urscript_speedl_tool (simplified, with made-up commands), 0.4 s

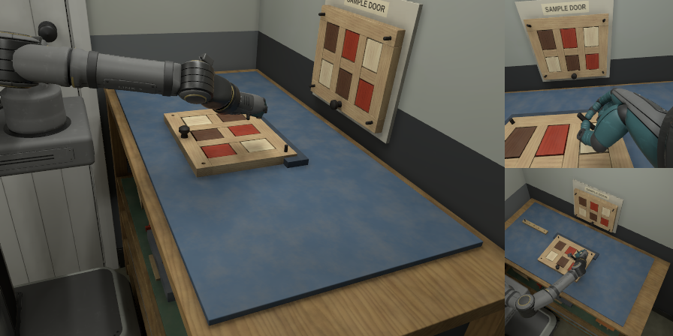R 15 371 899, -2 67 74, 100 1 2, 0, tips 15 29 90, 16 45 92, 5 38 54. Base. Camera 482, 3 49 87, 100 -6 0

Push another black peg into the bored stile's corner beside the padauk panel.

speedl(in_tool([-0.056, -0.089, -0.070, 0.31, 0.49, -0.22]), a=5)
rq_move(255)
set_thumb([0.000, 0.000, 0.000])
set_index([0.000, 0.000, 0.000])
set_middle([0.000, 0.000, 0.000])
set_base([0.000, 0.000, 0.000])
